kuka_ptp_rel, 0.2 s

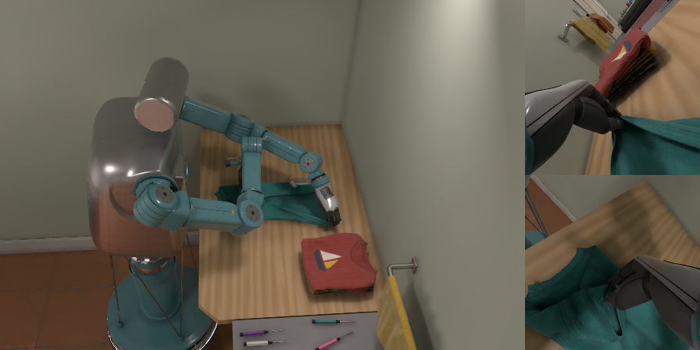R joints 65 -7 -75 85 -124 95 173, 362 94 802, -3 -47 -88, -4 88 -47, 0, tips 16 42 123, 22 56 125, 4 54 123. L joints 73 -1 -67 41 86 -39 -52, 645 -84 803, 21 -18 -96, -30 93 -24, 0, tips 16 -36 126, 20 -51 126, 5 -50 126. Torso joints 244. Base. Camera 221 -1229 2220, 11 70 -71, 99 -14 2

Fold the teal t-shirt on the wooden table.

R: PTP_REL {A1 -0.01, A2 0.04, A3 0.01, A4 0.06, A5 0.00, A6 0.00, A7 0.01}
R: GRIP(0.4)
L: PTP_REL {A1 -0.25, A2 2.08, A3 0.73, A4 3.39, A5 0.09, A6 -0.11, A7 1.08}
